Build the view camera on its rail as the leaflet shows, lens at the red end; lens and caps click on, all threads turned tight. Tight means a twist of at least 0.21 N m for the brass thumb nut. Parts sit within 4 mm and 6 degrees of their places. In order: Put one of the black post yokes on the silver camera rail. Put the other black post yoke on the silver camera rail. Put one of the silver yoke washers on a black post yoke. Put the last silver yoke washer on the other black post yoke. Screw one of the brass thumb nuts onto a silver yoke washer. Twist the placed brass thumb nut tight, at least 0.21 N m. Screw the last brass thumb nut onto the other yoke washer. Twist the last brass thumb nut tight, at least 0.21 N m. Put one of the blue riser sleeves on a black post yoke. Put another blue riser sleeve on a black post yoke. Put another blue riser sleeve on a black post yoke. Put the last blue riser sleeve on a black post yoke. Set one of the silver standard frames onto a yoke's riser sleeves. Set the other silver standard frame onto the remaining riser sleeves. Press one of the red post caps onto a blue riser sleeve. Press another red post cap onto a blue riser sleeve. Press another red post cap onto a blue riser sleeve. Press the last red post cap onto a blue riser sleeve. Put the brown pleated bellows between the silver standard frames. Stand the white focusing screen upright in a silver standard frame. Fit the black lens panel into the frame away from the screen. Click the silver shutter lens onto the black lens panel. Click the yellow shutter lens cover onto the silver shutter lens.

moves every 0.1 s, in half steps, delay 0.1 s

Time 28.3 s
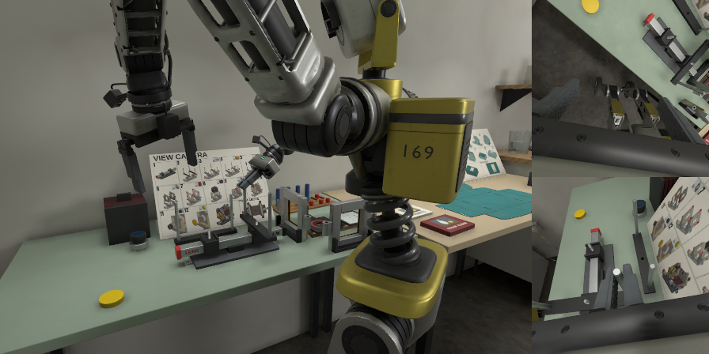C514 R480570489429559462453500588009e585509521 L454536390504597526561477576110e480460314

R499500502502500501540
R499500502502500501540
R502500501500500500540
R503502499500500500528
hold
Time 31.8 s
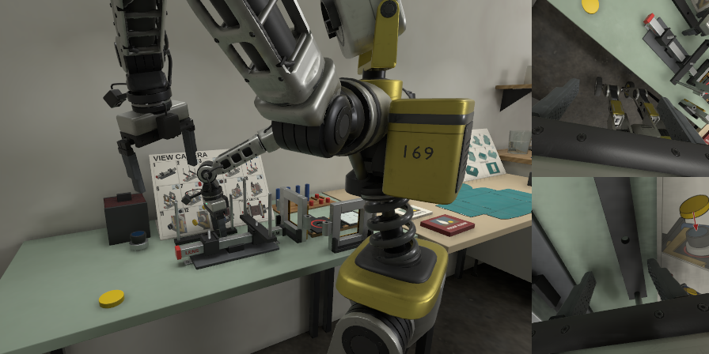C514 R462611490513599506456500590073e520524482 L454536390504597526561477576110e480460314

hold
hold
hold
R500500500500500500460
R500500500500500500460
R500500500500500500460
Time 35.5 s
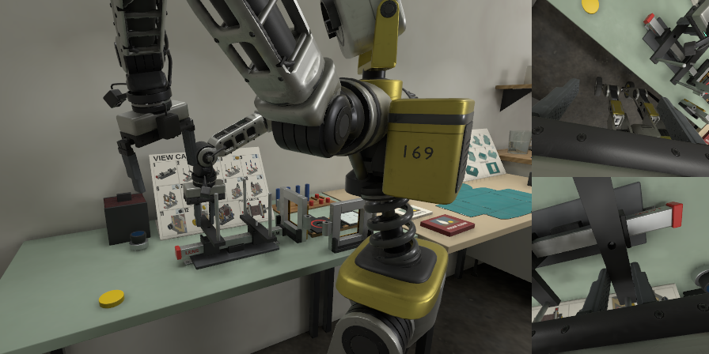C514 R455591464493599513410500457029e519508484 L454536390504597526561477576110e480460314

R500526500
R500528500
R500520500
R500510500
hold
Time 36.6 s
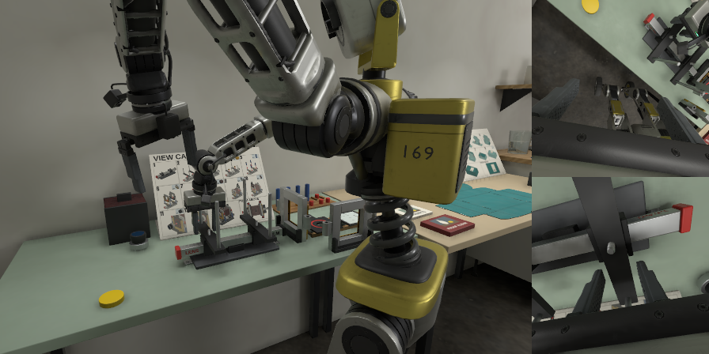C514 R455597464494599513410500457045e518512483 L454536390504597526561477576110e480460314

R504458495
R507432494500506500500
R515416495499518502500
R526412505499538504500
R536420518495560507500e530436533
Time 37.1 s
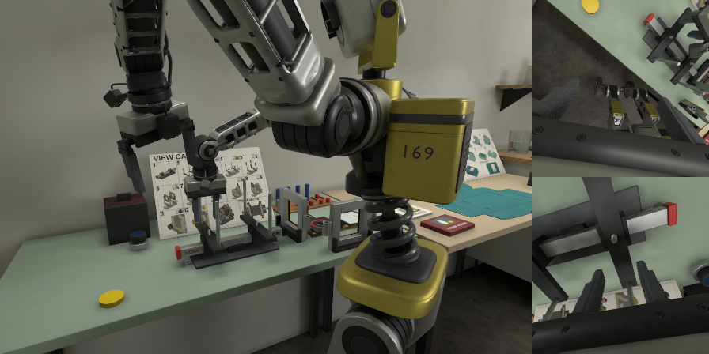C514 R457584463494599513407499463045e520503486 L454536390504597526561477576110e480460314

R543434527495572507500e538442536
R547444535495576507500e540448534
R546454537495578507500
R547460539496578509500
R548464544497578507500
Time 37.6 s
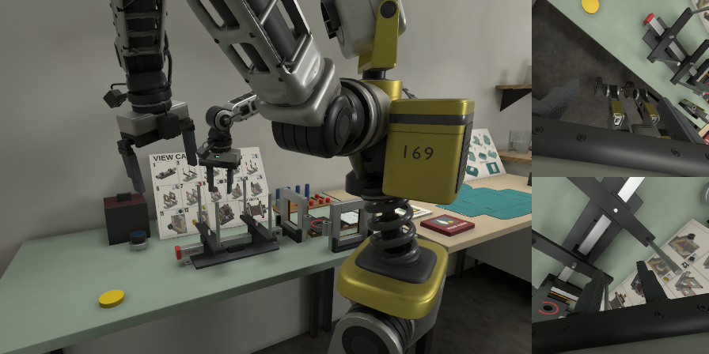C514 R468566470495599513404492526045e530488495 L454536390504597526561477576110e480460314

R549468546495578507500
R548474548495578507500
R547478550497578507500
R546480554497578507500
R545484556497578507500e555478523
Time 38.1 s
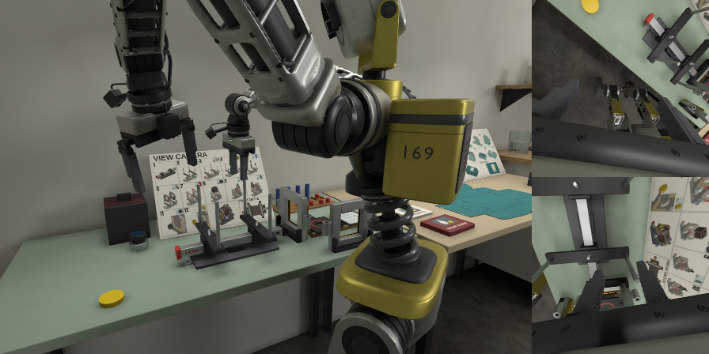C514 R481558483497599513447487584045e545481504 L454536390504597526561477576110e480460314

R545488557497578507500
R545492557497576507500
R544496559495576507500
R543500563495578507500
R540504564497578507500e552520526
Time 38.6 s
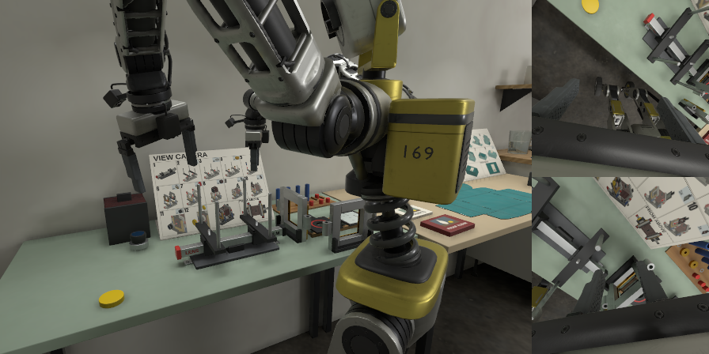C514 R493555498498599511517489598045e560478511 L454536390504597526561477576110e480460314

R538508563497578507500e550528525
R536512565495576507500e547536524
R533514566496576505500
R531516565496578505500
R527518564498578506500e532528512
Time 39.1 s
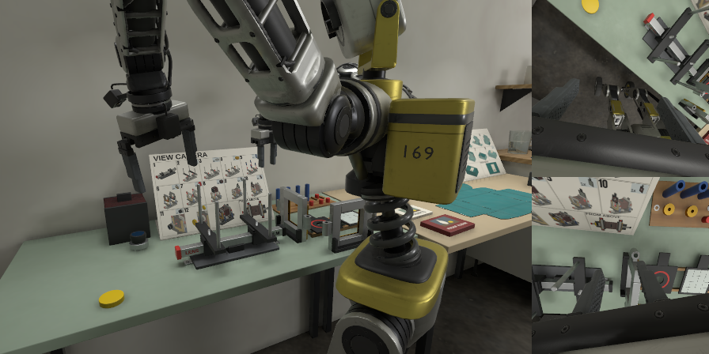C514 R503558516499600508578496562045e574485517 L454536390504597526561477576110e480460314

R525522563496578505500e527534512
R524526562496576505500e518526509
R520528561497576503500e509518505
R519530558497578503500e505516504
R515534557495578502500e500522504
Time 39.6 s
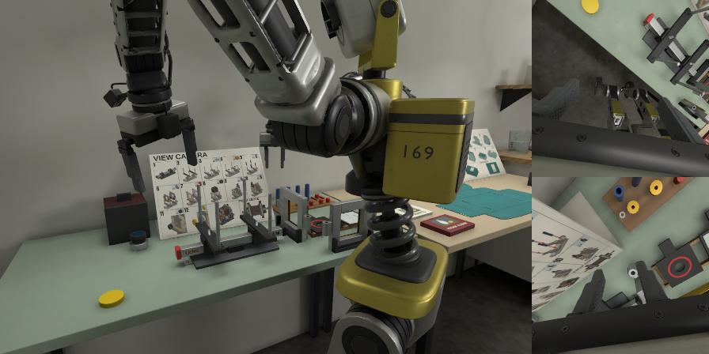C514 R510564532499600505600501494045e580491519 L454536390504597526561477576110e480460314

R514538554495576502500e498532506
R511546551496576500500
R510556548497574501500
R506572536497558501500
R503590520498532499500
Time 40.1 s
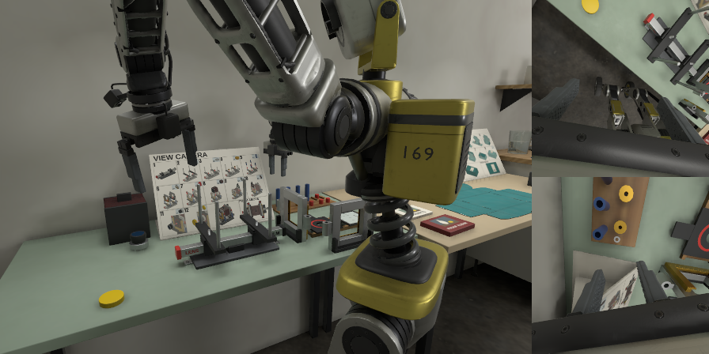C514 R514575547500600501571501429045e578499521 L454536390504597526561477576110e481460314

R499600508500512500500
R499598502
R500572500
R501534498
hold
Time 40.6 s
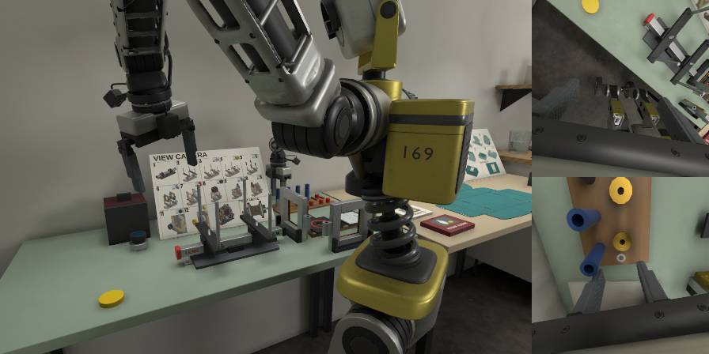C514 R514599550500600499559499419045e571511520 L454536390504597526561477576110e481460314

R500498500
hold
R500514500500500500476
R501542498
R501556498
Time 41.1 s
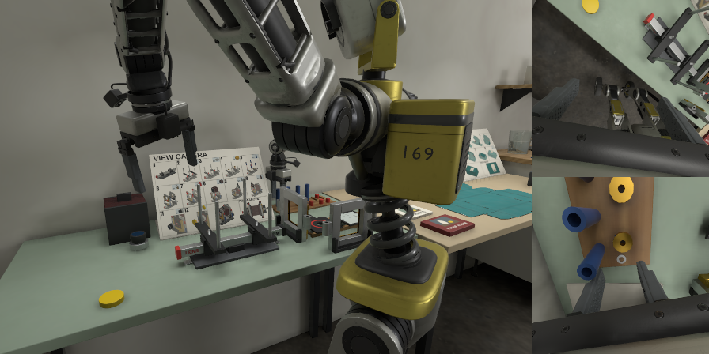C514 R514601550500600500559500419034e570512520 L454536390504597526561477576110e481460314

R501548498
R500530500
hold
R498502499
hold
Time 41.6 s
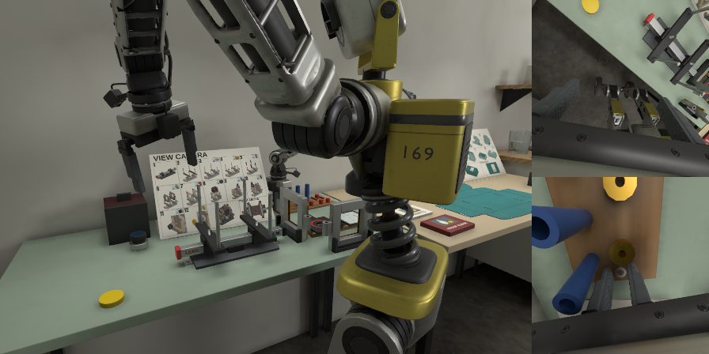C514 R514611549500600500559500419021e567518519 L454536390504597526561477576110e481460314

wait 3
R500502500
hold
hold
R500502500501502498496
hold
R500500500500500500496
hold
R502500501500500500496
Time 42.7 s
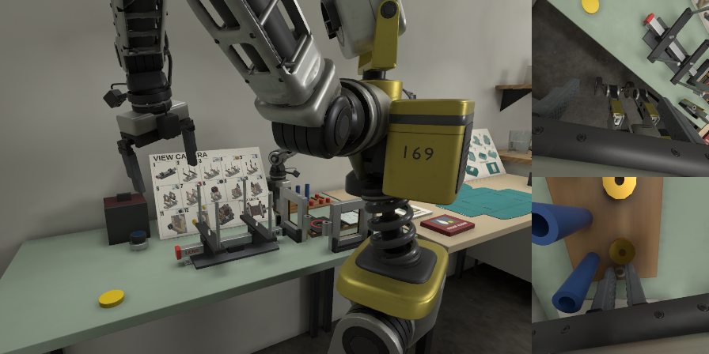C514 R514611549501600500559500419014e567518519 L454536390504597526561477576110e481460314

R500500500500500500500
R500500500
hold
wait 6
R500484500
R500458500
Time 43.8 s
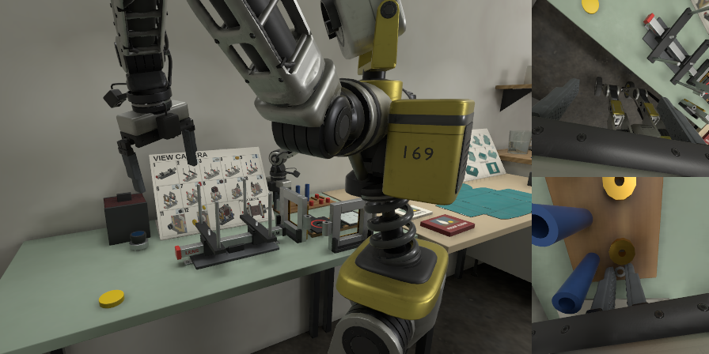C514 R514611549500600500559500419014e567518519 L454536390504597526561477576110e481460314

R500424500
R500396500
R500386500e528436504
R501394498
R499416485498498499500
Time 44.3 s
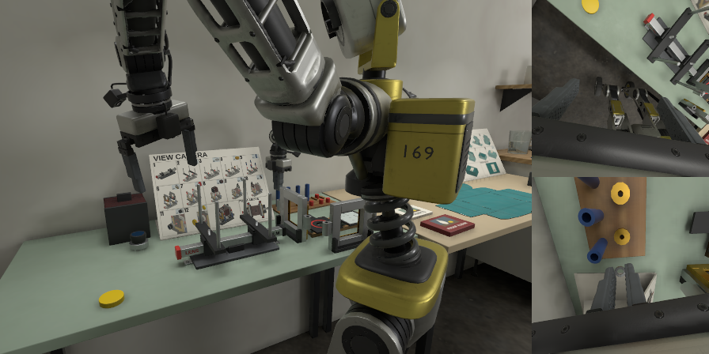C514 R514587549500600500559500419014e574506521 L454536390504597526561477576110e480460314

R497438463500494500500
R494456431500490500500
R488468401499486502500
R480476383499482502500
R474484377499478502500
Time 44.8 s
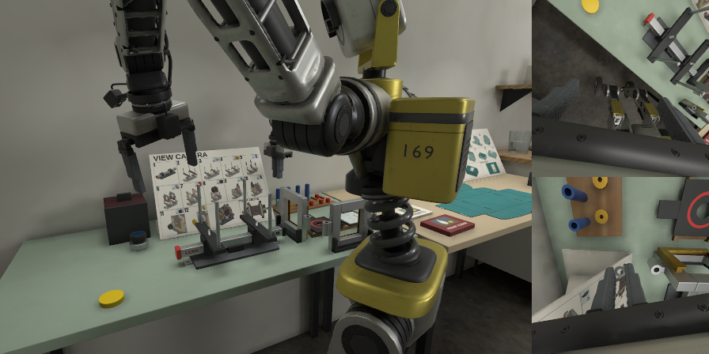C514 R512573532499600501566501425014e580497521 L454536390504597526561477576110e480460314

R465494376499474502500e464480493
R458500378499474502500
R453502382500472500500
R447506386498470499500
R439510389498470499500
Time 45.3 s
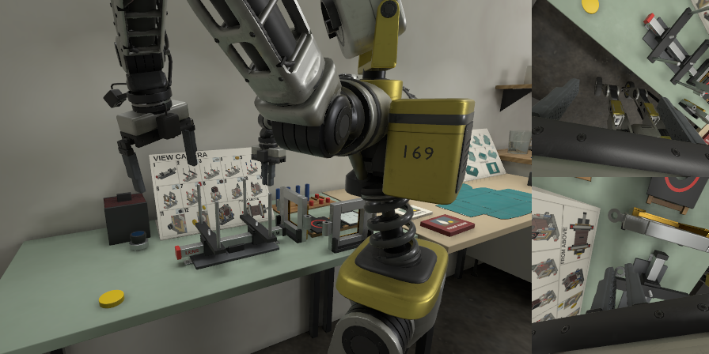C514 R501572499498600501582502443014e570492518 L454536390504597526561478576110e480460314

R431514393500470500500
R425518399500470500500e394504452
R418522405500468500500
R414524410500468500500
R410528415500470500500
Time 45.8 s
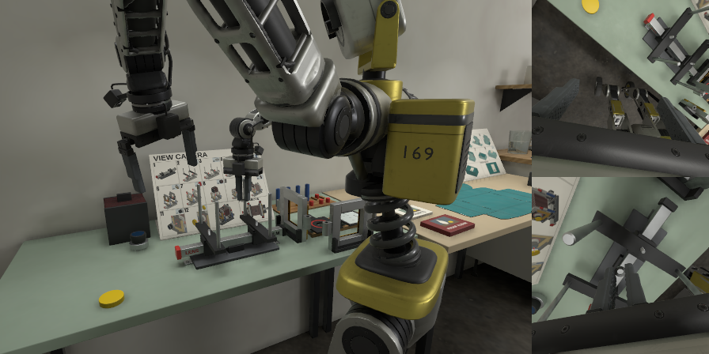C514 R481577472499600500595501469014e542494507 L454536390504597526561478576110e481460314

R411534424500472500500
R417542437500474500500
R436544455500482500500
R462542475499490502500
R481532493
